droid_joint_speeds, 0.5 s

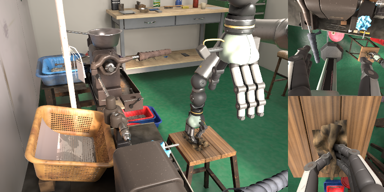R joints 52 90 -106 95 -35 -5 88, 262 -584 574, 2 0 -100, 100 9 2, 0, tips 0 -14 145, 23 -3 145, 0 4 148, -23 -3 145. L joints 150 -6 -128 89 -43 60 -79, 481 -64 1081, 0 0 -100, 0 -100 0, 126, tips 0 76 145, 23 -74 147, 0 -74 147, -23 -74 147. Torso joints 625. Camera 832 394 1342, -27 -86 -43, -95 31 -2

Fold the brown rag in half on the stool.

[0.14, -0.11, 0.16, -0.09, -0.79, 0.03, 0.08, 1.00, 0.000, 0.000, 0.000, 0.000, 0.000, 0.000, 0.000, 0.000, 0.000, 0.000, 0.000, 0.000, 0.00, 0.00, 0.00, 0.00, 0.00, 0.00, 0.00, 0.00, 0.000, 0.000, 0.000, 0.000, 0.000, 0.000, 0.000, 0.000, 0.000, 0.000, 0.000, 0.000, 0.000]
